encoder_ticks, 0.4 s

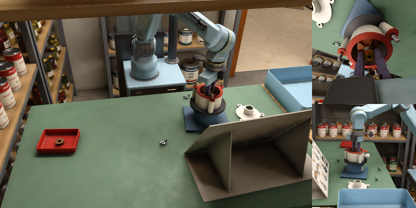R joints 1 34 33 79 -44 86 -33, 591 180 146, 0 -1 -100, 65 -76 0, 22. Torso joints 423. Base. Camera 1390 -173 721, -78 14 -61, 17 98 1
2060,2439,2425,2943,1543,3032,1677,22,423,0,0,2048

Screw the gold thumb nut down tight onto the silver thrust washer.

1981,2430,2295,2918,1617,3025,2198,0,423,0,0,2048
